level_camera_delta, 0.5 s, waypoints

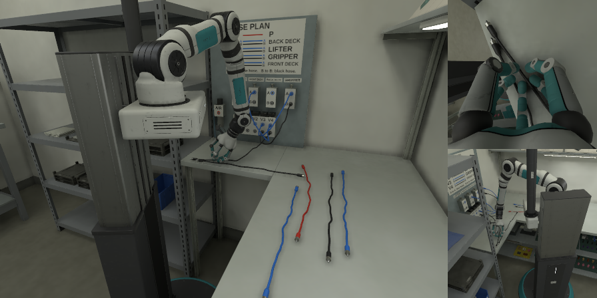R -48 509 1159, -52 85 11, 83 53 -19, 27, tips 0 -22 146, 21 -7 145, 13 17 145, -12 17 145, -21 -7 146. Base. Camera 530, -1 37 93, 100 2 0

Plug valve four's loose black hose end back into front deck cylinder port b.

R503504498500500500488t500505499i494503497m496495497r504495497l506502497 B500500500
